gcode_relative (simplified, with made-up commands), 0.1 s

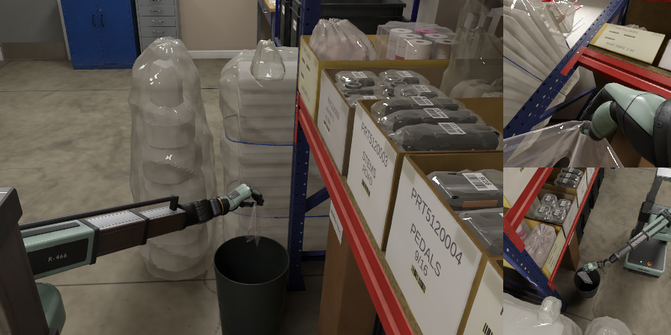R 660 -621 669, 37 -68 -64, 30 -56 77, 0, tips 15 38 123, 22 50 125, 4 46 125, -12 51 121. Camera -704 -510 1550, 88 -6 -48, -7 -100 1

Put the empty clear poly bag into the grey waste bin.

G91 G1 X0.4 Y0.9 Z-10.8 A0.0 B0.0 C0.0 S0.4
